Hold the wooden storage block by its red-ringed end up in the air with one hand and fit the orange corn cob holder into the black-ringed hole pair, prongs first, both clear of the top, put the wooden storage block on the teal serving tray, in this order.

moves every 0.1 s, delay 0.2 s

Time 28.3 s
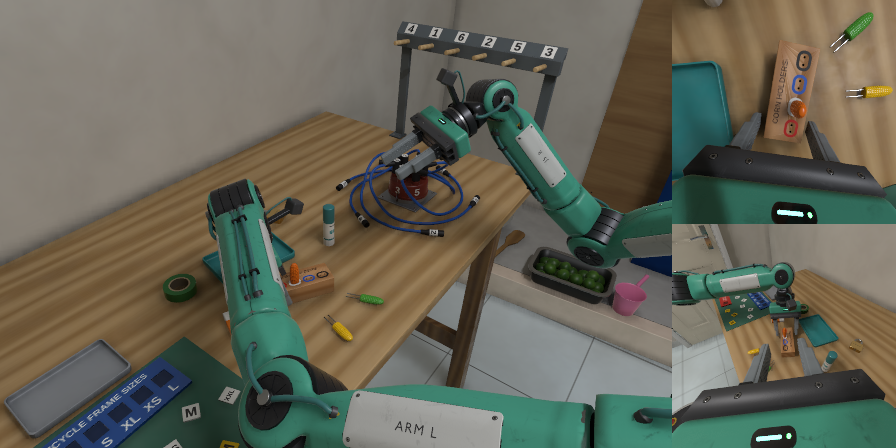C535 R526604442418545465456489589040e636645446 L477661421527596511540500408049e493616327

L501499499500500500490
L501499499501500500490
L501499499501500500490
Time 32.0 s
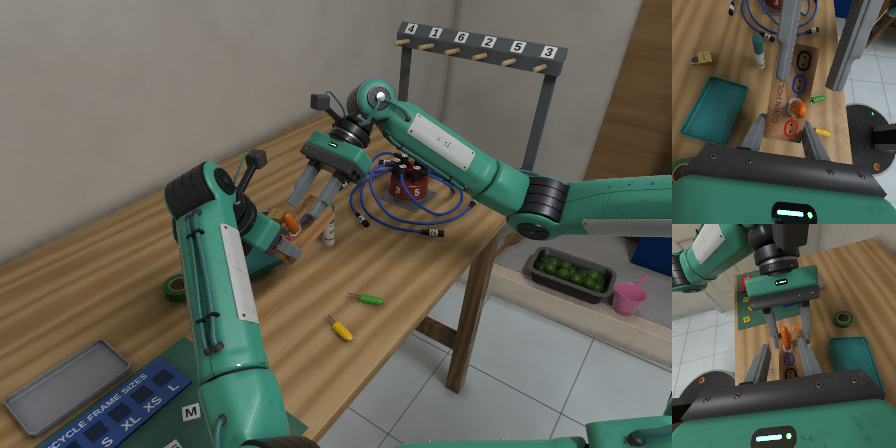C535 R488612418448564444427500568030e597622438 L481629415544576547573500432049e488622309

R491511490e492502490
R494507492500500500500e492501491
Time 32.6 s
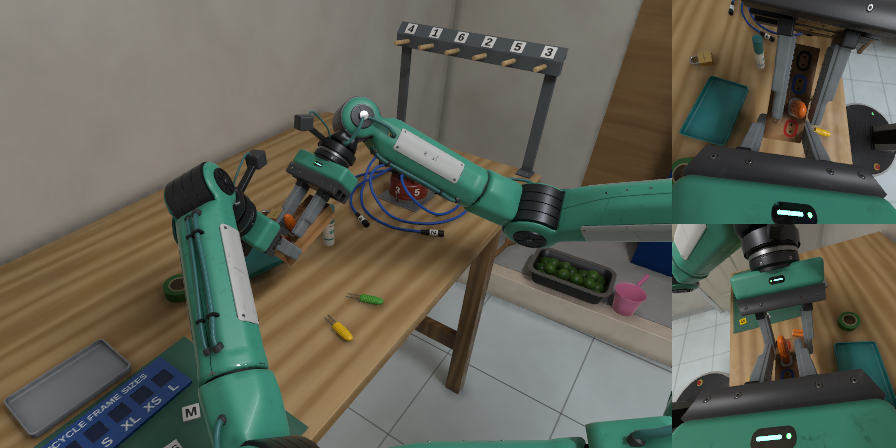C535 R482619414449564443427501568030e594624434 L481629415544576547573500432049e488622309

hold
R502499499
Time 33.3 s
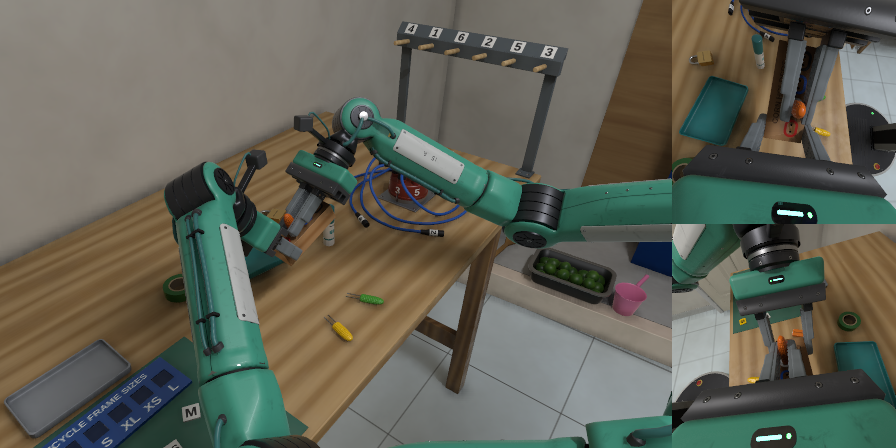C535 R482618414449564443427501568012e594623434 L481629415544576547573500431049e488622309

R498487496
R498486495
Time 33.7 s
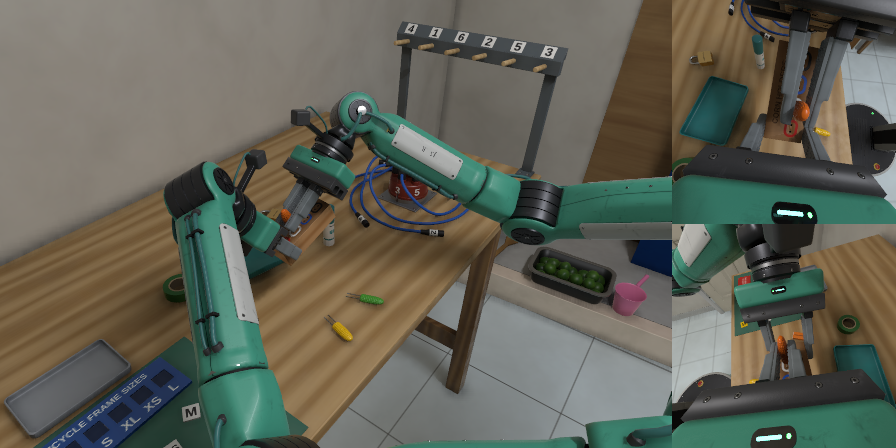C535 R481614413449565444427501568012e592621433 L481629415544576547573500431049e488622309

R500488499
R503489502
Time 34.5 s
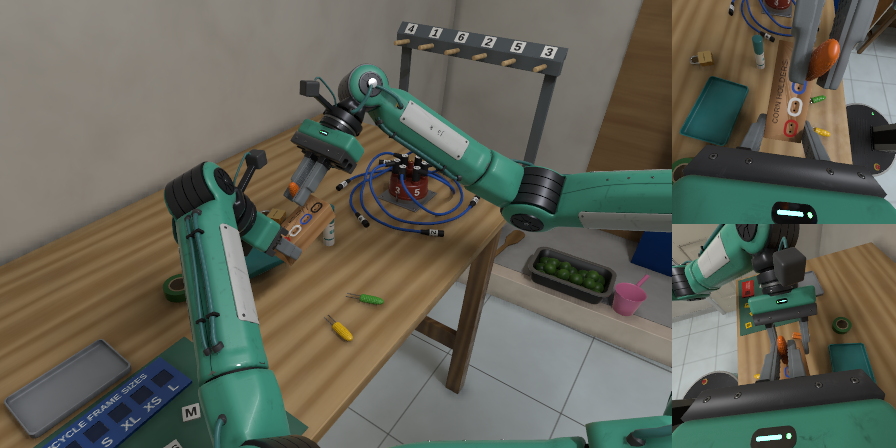C535 R487605419448564444427501568012e594617438 L481629415544576547573500432049e488622309

R505502503
R504502502
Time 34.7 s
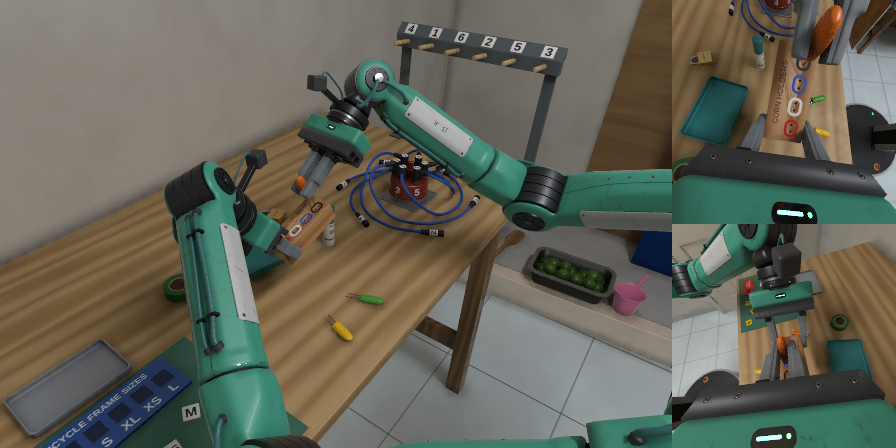C535 R488605421449564443427501568012e595618439 L481629415544576547573500432049e488622309

hold
hold
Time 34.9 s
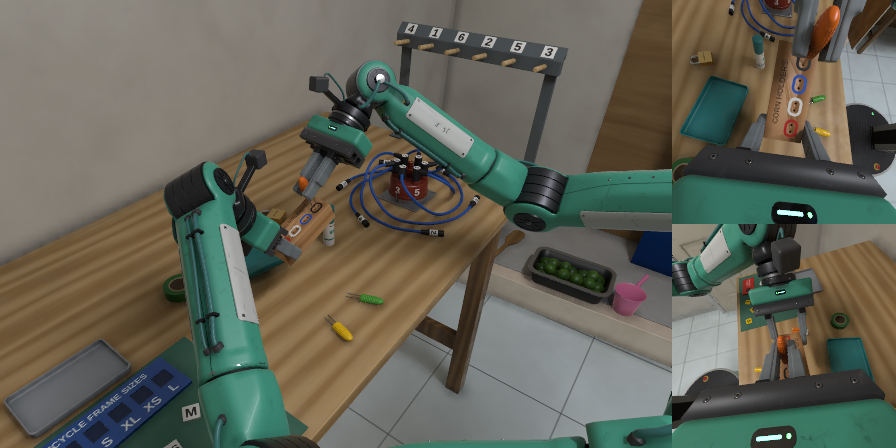C535 R489605421449564443427501568012e596618439 L481629415544576547573500432049e488622309

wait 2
R502499499
R502500499
R502501500
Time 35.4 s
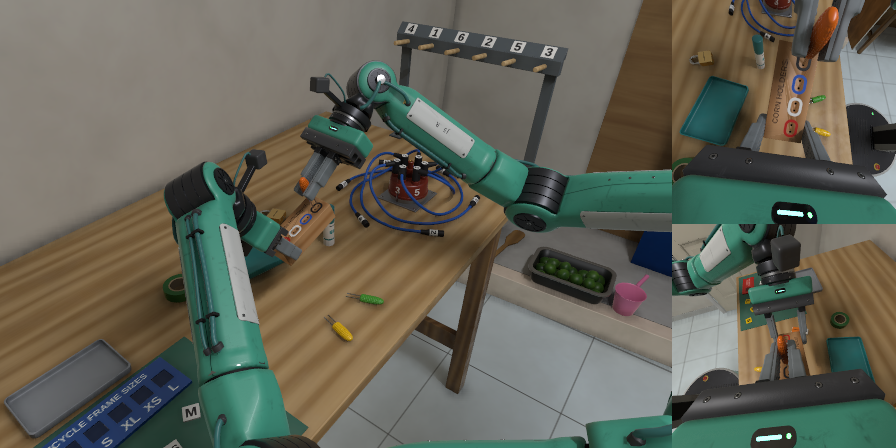C535 R489606421449564443427501568012e596618439 L481629415544576547573500432049e488622309

R503502501
R503502501
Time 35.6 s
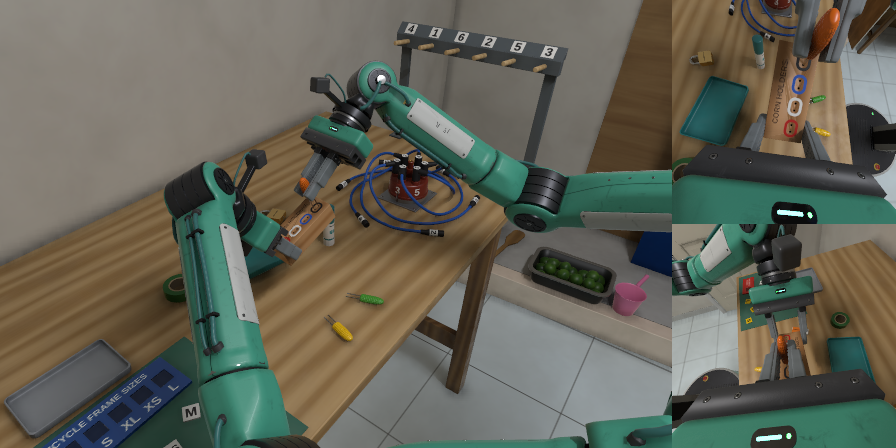C535 R489606421449564443427501568012e596619439 L481629415544576547573500432049e488622309

hold
hold
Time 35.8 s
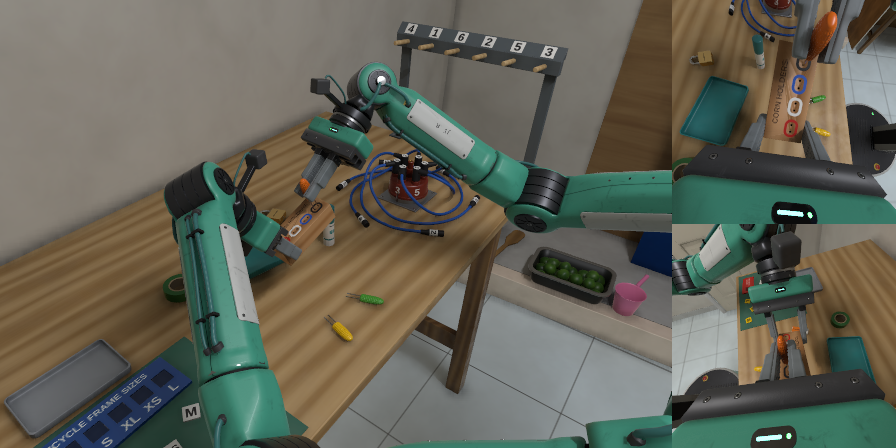C535 R489607421449564443427501568012e597619439 L481629415544576547573500432049e488622309

hold
R502502501
R503504501500499501500
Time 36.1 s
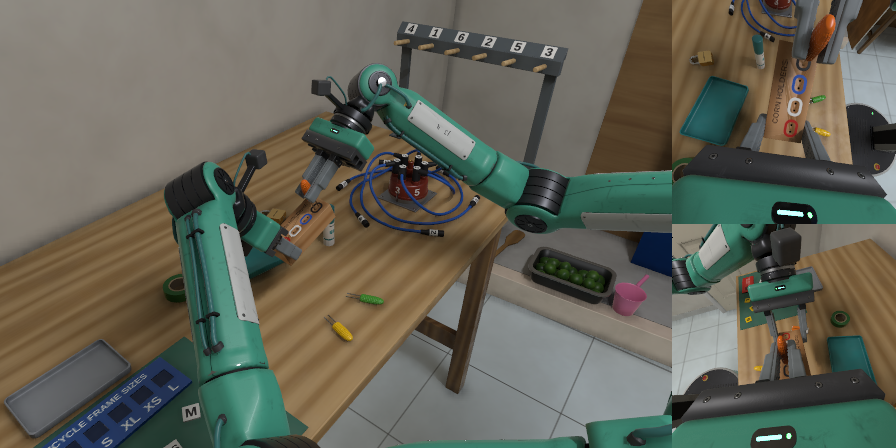C535 R489607421449564443427501568012e597619439 L481629415544576547573500432049e488622309

R504507502
R504508502
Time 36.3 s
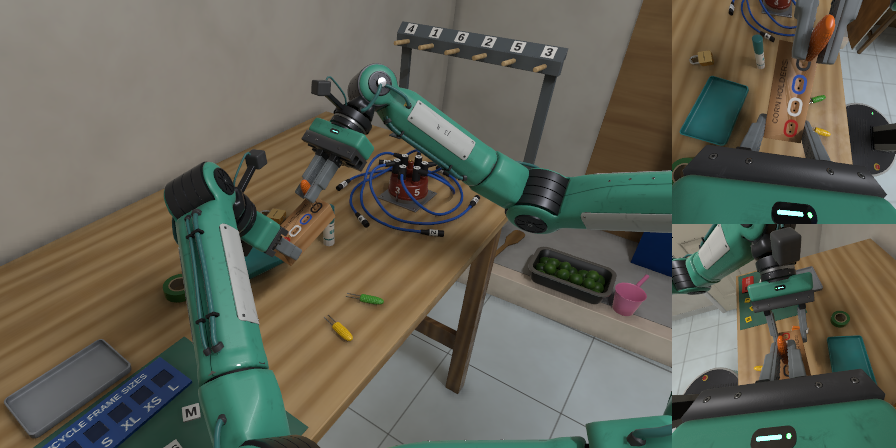C535 R489608422449564443427501568012e597620439 L481629415544576547573500432049e488622309

R504508503
R504507502
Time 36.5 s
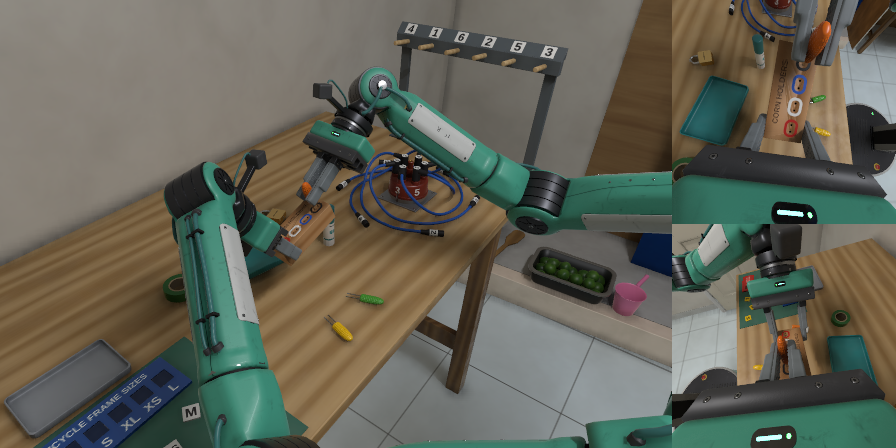C535 R490609422449564443426501567012e598621440 L481629415544576547573500432049e488622309

R504506502
R503504501
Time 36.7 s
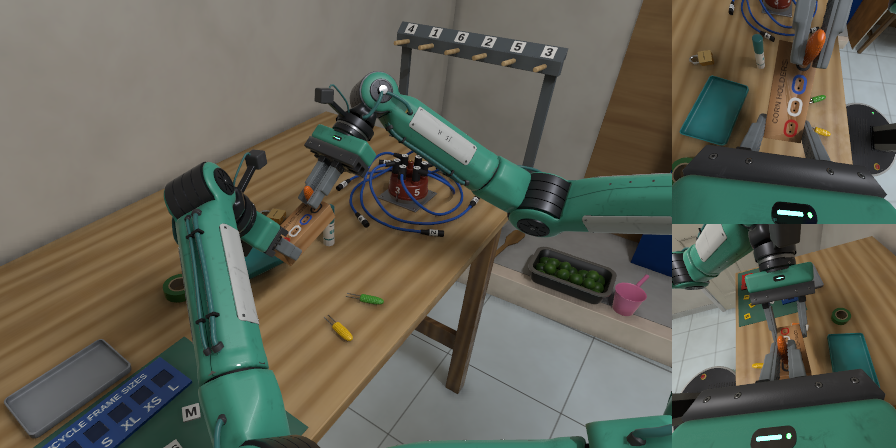C535 R490611423449564443426501567012e599622440 L481629415544576547573500432049e488622309

hold
hold
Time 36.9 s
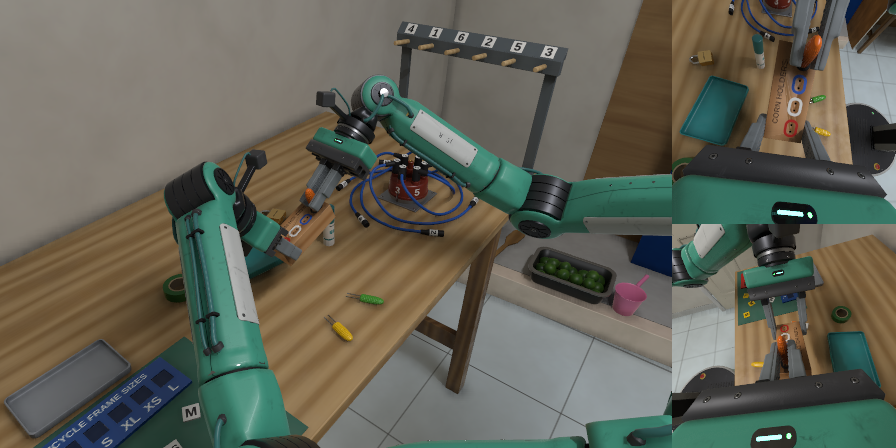C535 R491613423449564443426501567012e600623440 L481629415544576547573500432049e488622309

hold
R502500500
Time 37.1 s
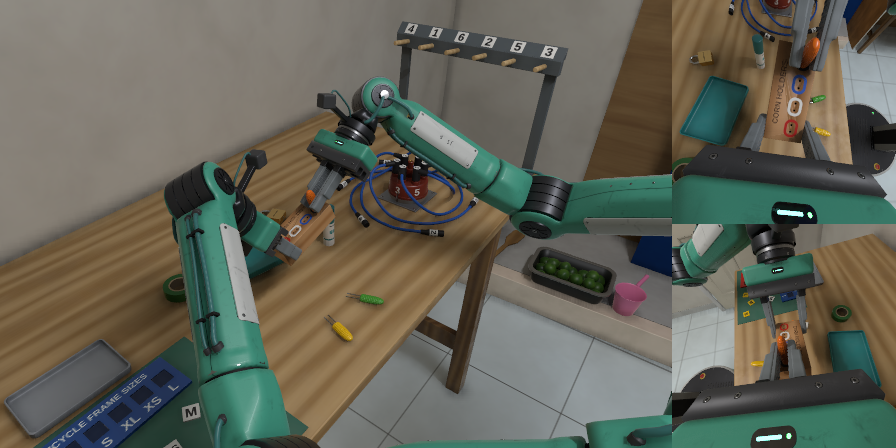C535 R491613423449564443426501567012e600623440 L481629415544576547573500432049e488622309

R502501501
R502501501500501500500
hold
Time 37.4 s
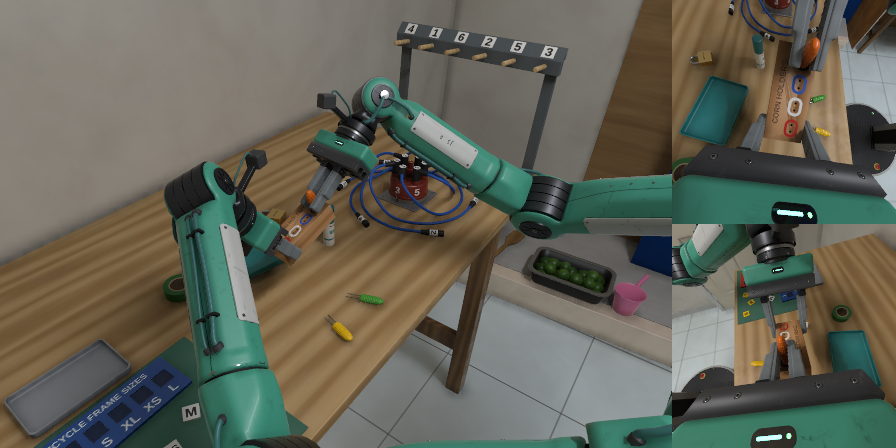C535 R491613423449564443426501567012e600623440 L481629415544576547573500432049e488622309

hold
R501500499500500499524
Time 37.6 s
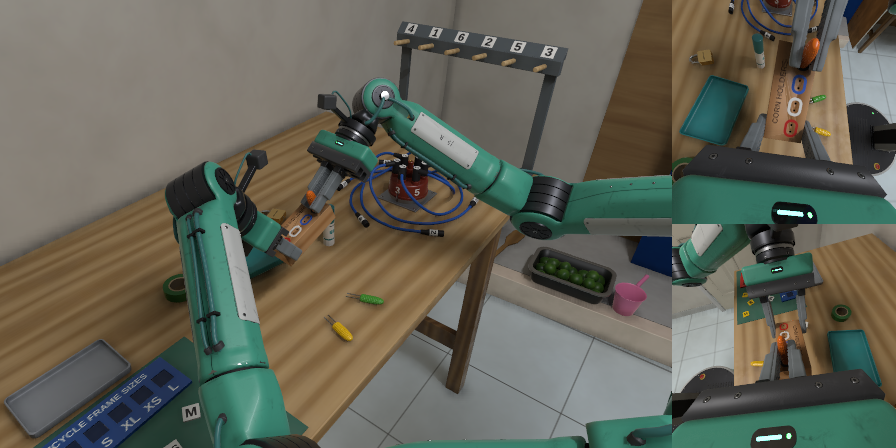C535 R491613424448564443427501568012e600623440 L481629415544577547573500432049e488622309

hold
hold
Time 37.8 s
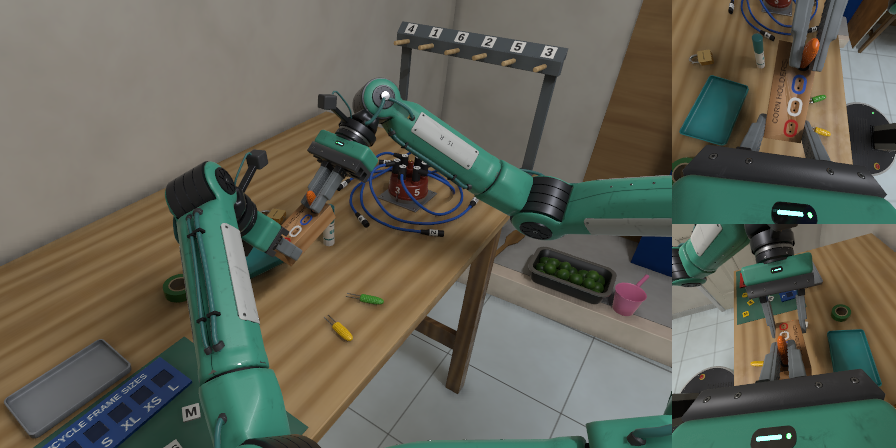C535 R491613424448564443427501568015e600623440 L481629415544577547573500432049e488622309

R502498500
R503496501
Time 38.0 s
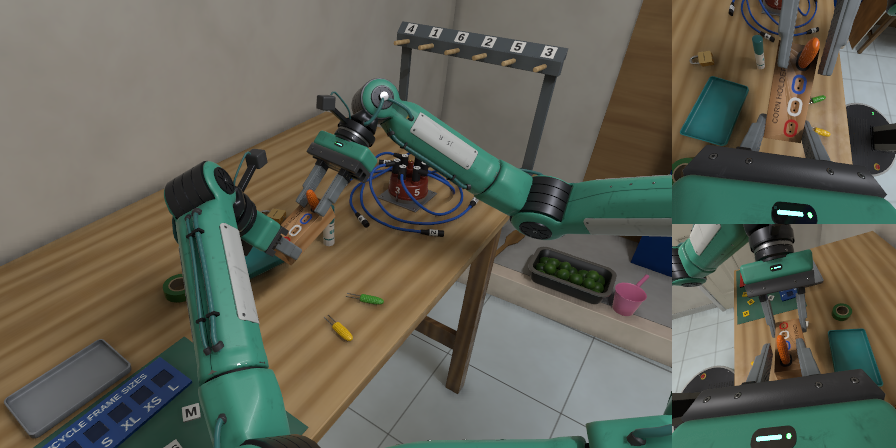C535 R491614423449564443427502568036e600623440 L481629415544576547573500432049e488622309

R509489508
R515480515 L500499501
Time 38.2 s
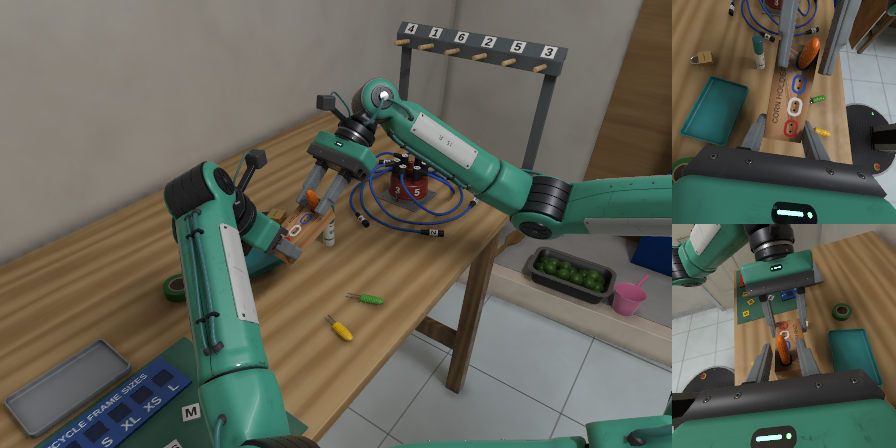C535 R491613424449564443427502568036e600623440 L481629415544576547573500432049e488622309

R520468520e503487511 L492499508498498503500
R521461521 L483499517495495506500
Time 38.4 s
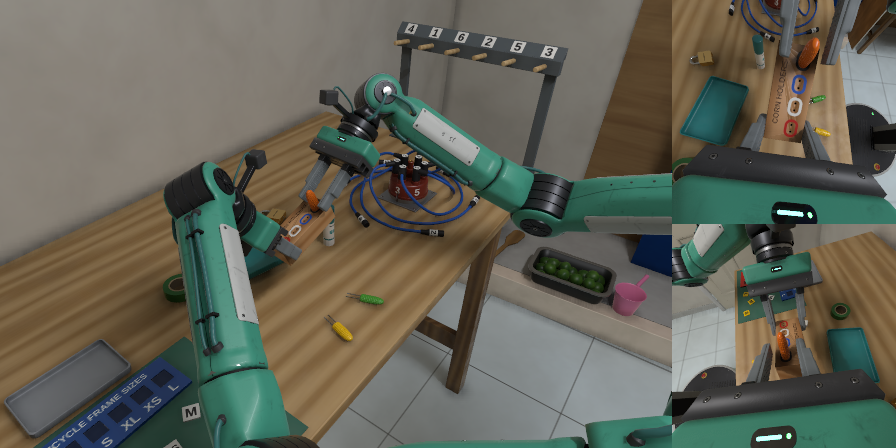C535 R494609427449564443427501568036e601621442 L481629415544576547573500432049e488622309

R518464518 L474499526492492509500
R513473513 L467500532491491511500
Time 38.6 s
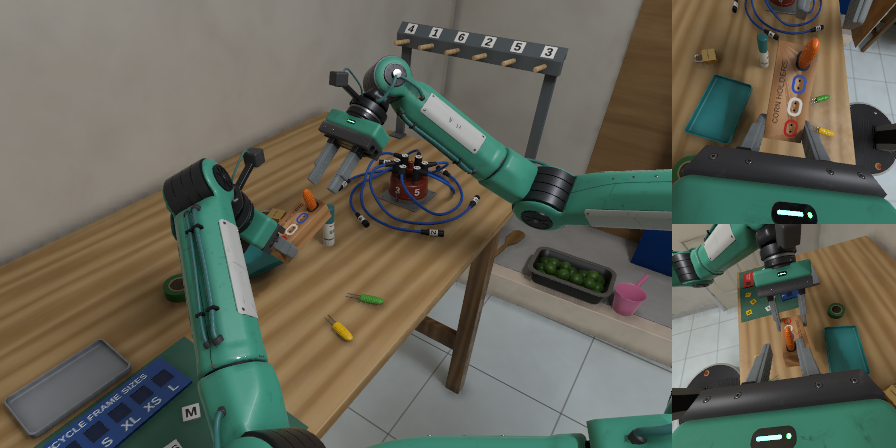C535 R498601431448564443427501568036e602618445 L477629419540580546575501434049e488618313

R508485507 L464500534490490512500
L464503533490490513500
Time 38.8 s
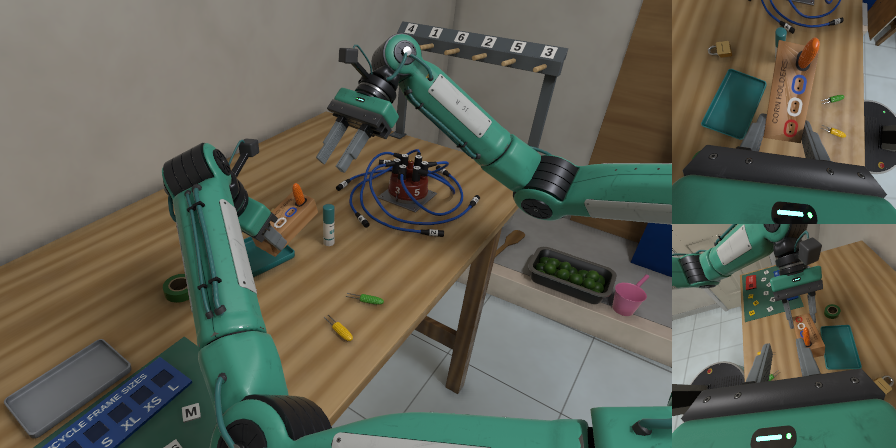C535 R501595434449564443427501568036e602615447 L470630425531585542579502439049e488612321

L465511531491491513500
L469521527492492511500
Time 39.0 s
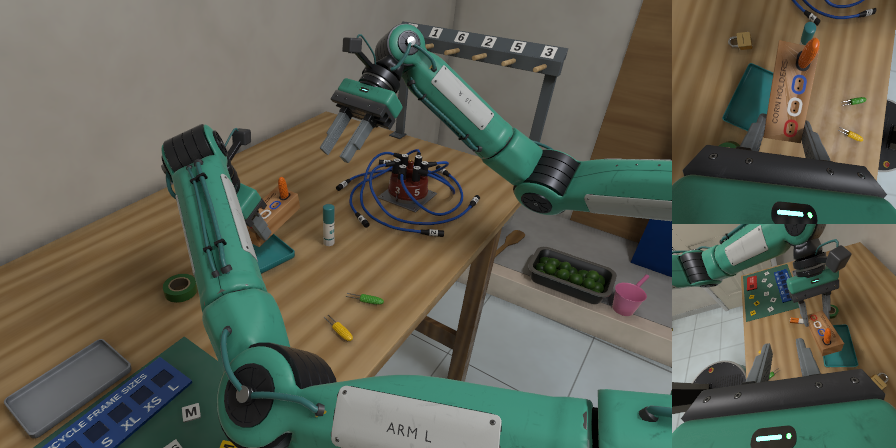C535 R502594435449564443427501568036e603614448 L460632434518592535584505445049e490604331

L481535516495494507500
L493543506498497504500
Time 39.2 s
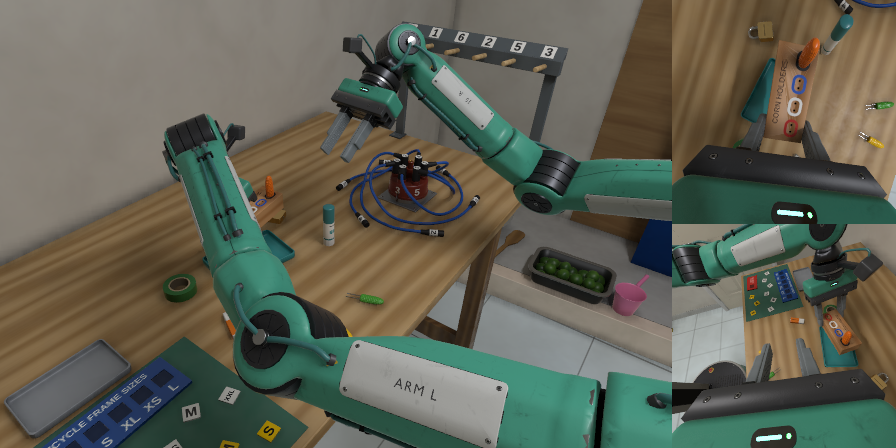C535 R502594435449564443427501568036e603614448 L455636439512594532586506449049e494598341

L498540500
R500499498 L500529499
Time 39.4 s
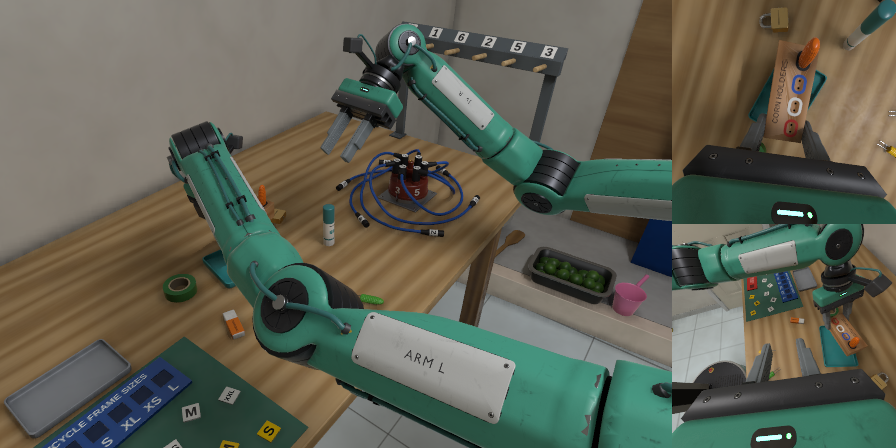C535 R502594435449564443427501568036e603614448 L453645441508595530587508451049e497599344

L502514499
L502504498
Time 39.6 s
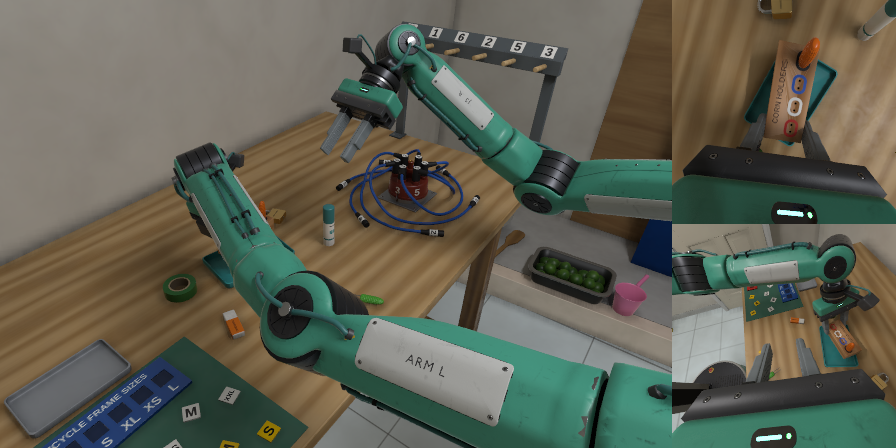C535 R501594435449564443427501568036e603614448 L453652441508595530587508451049e498602345

hold
hold
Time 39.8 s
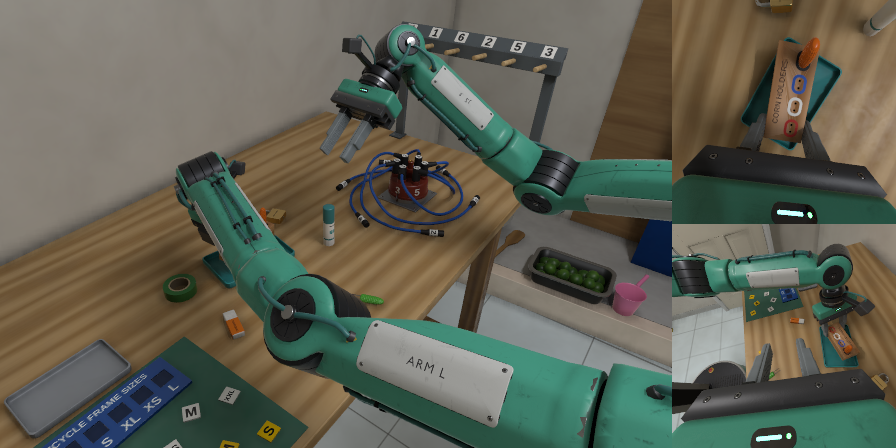C535 R501594435449564443427501568036e603614448 L453653441508595530587508451049e499603345

L502498499
hold
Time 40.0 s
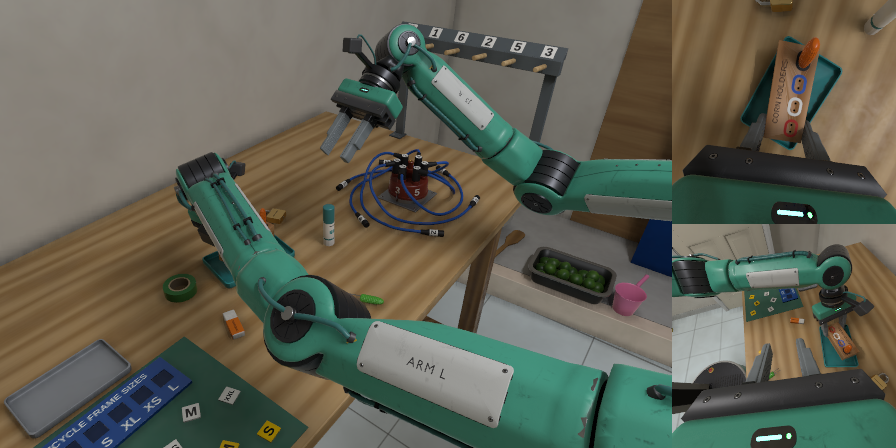C535 R501594435449564443427501568036e603614448 L453654441508595530587508451049e499603345

hold
R501499498 L502497498
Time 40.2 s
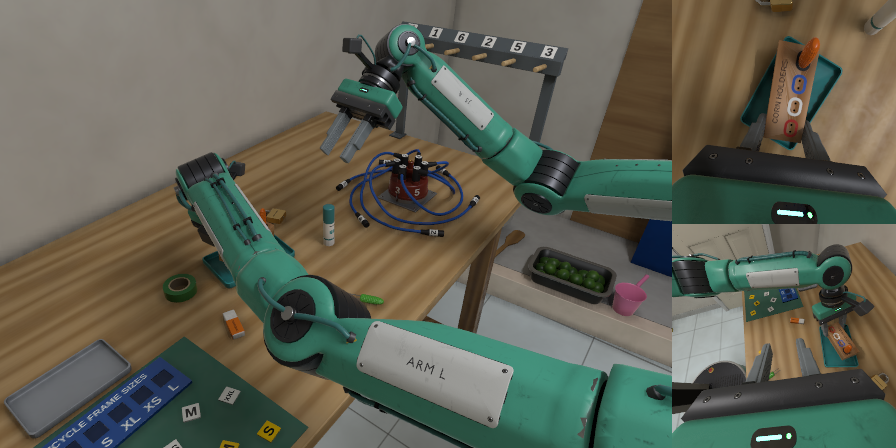C535 R501594435449564443427501568036e603614448 L453654441508595530587508451049e499603345

hold
L502498498
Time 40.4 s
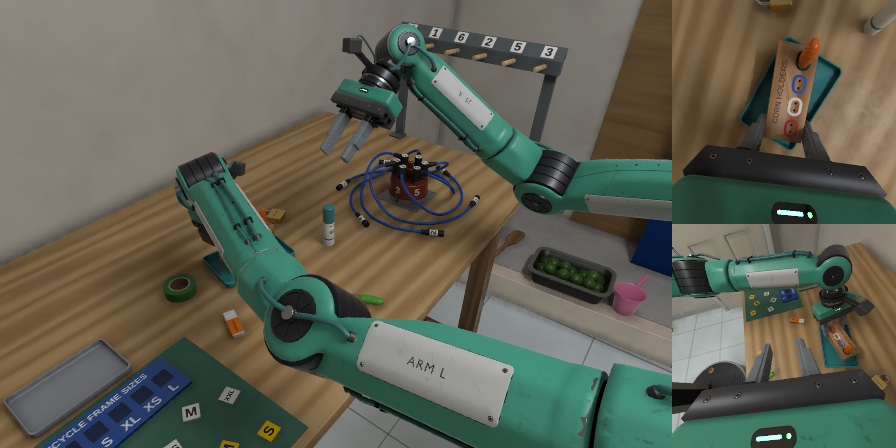C535 R501594435449564443427501568036e603614448 L453653441508595530587508451049e499603345

hold
hold
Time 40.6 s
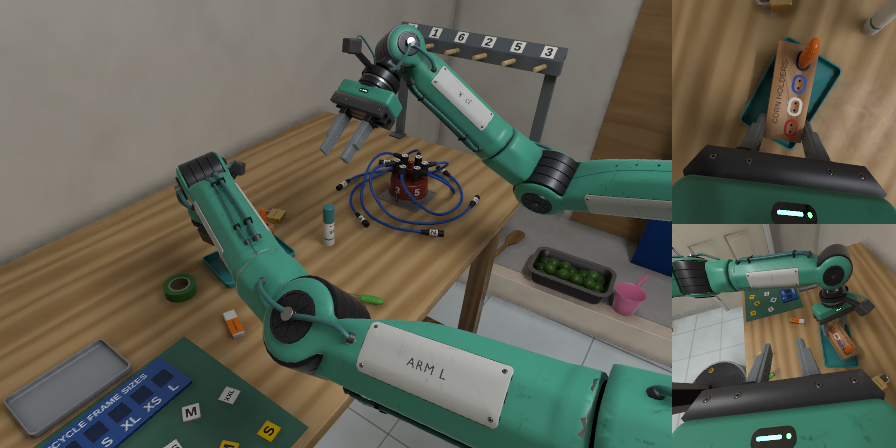C535 R501594435449564443427501568036e603614448 L453653441508595530587508451049e499603345

L502503499500501500500
L503509498499502499500
L503510498
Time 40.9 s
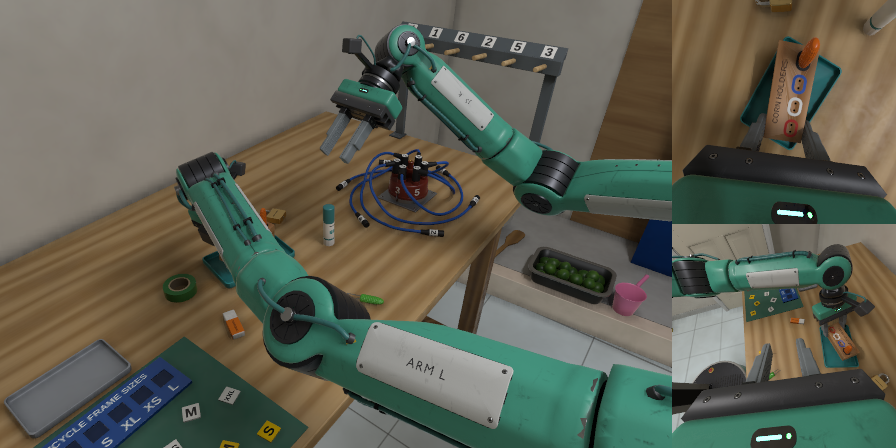C535 R501594435449564443427501568036e603614448 L453654441508595530587508451049e499603345

L502507499
L502504499
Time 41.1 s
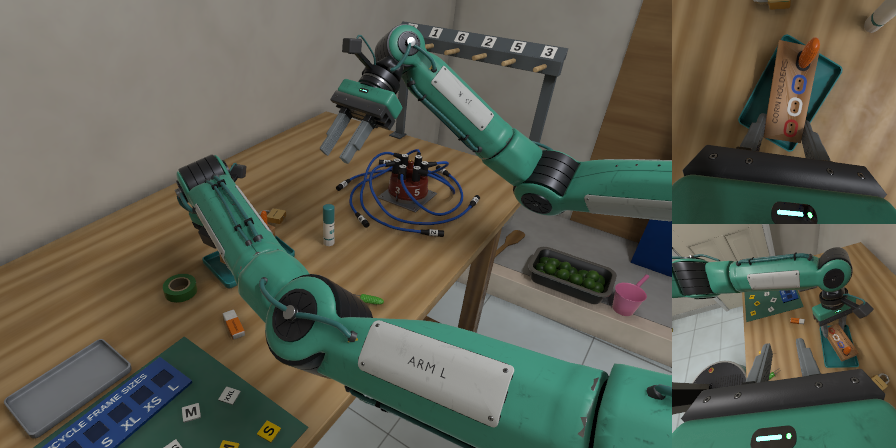C535 R501594435449564443427501568036e603614448 L454656441509595529586507449049e500603347

L502502498
L502502498
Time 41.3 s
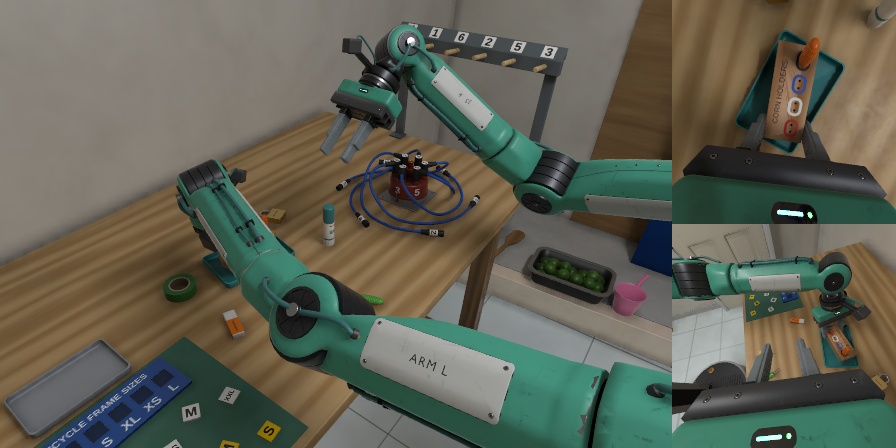C535 R501594435449564443427501568036e603614448 L454658441509595529586507449049e500603347

L501502498
hold
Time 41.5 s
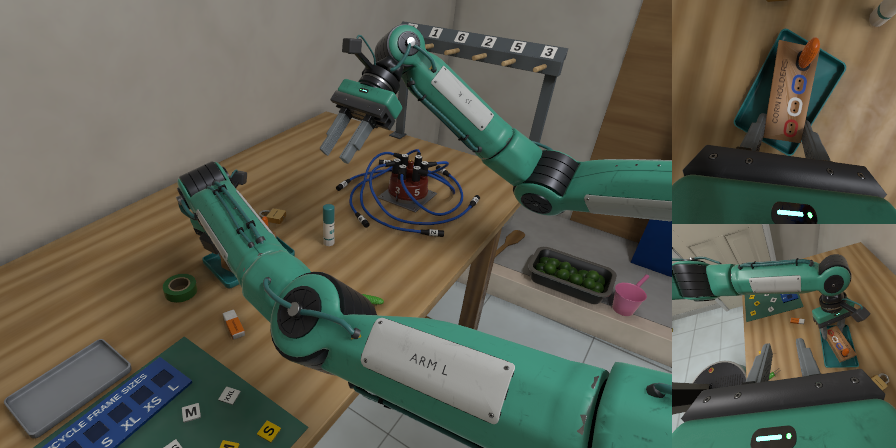C535 R501594435449564443427501568036e603614448 L454659441509595529586507449049e500604347

hold
L502498499
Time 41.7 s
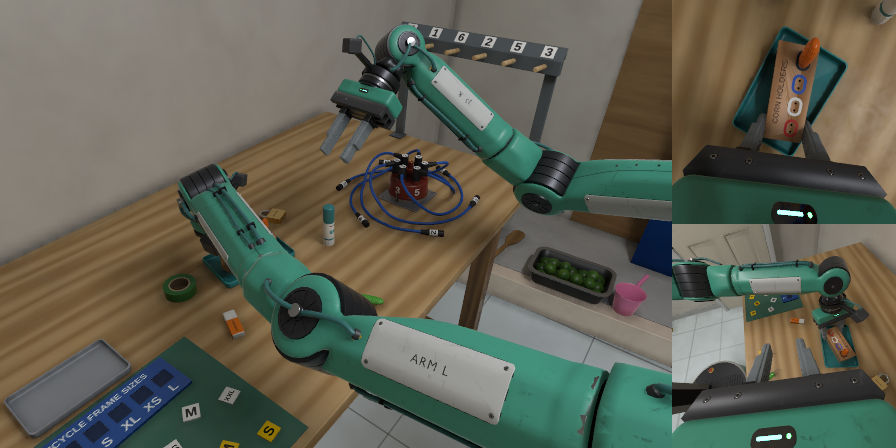C535 R501594435449564443427501568036e603614448 L454660441509595529586507449049e501604347

hold
L502498499500500500518
L502498498
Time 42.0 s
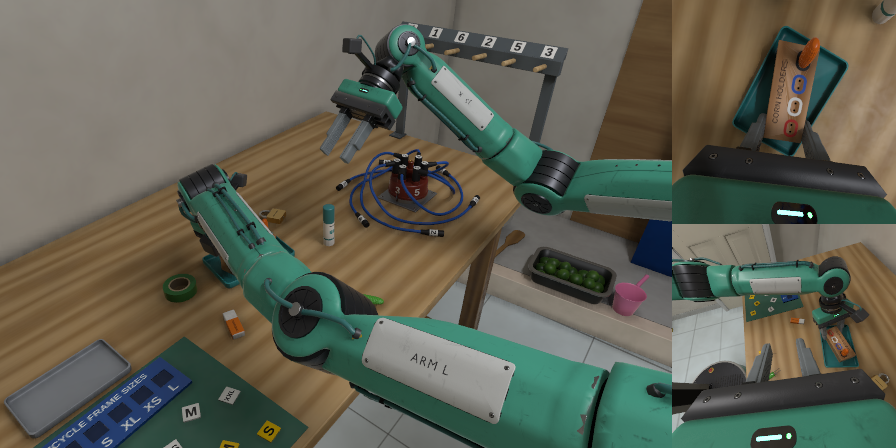C535 R501594435449564443427501568036e603614448 L454660441509595529586507449049e501603348

hold
hold
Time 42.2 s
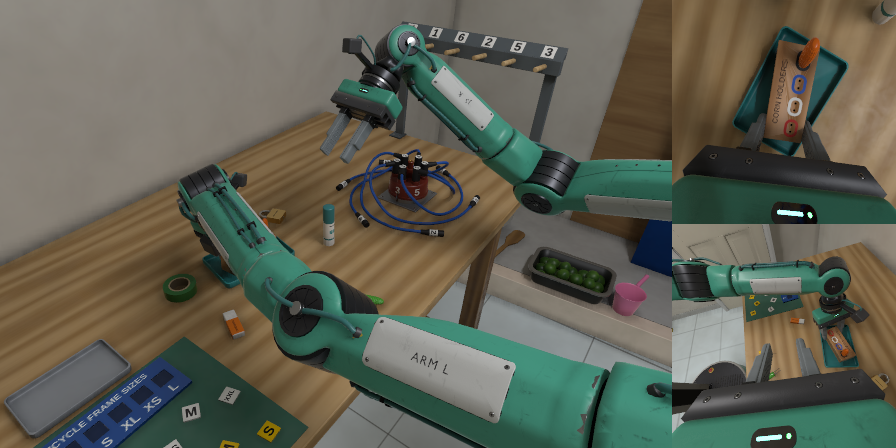C535 R501594435449564443427501568036e603614448 L454660441509595528586507449065e501603348

L502497498
L502489497
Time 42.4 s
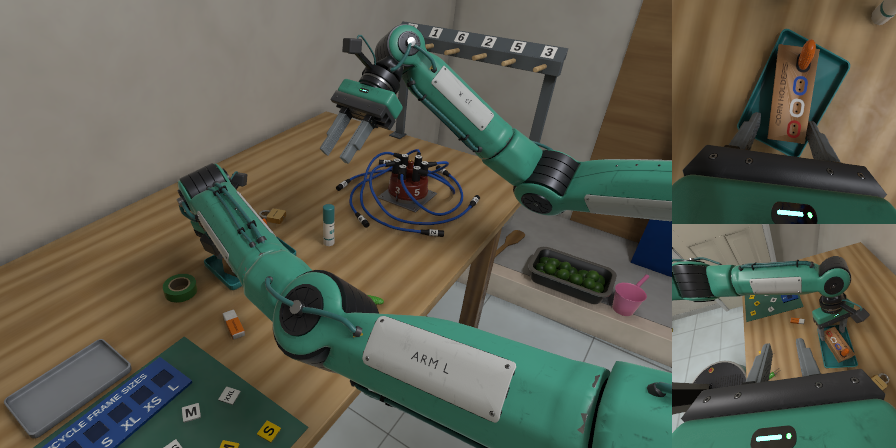C535 R501594435449564443427501568036e603614448 L454660441509595528586507449067e501603348

L501479496e495490497
L501468494
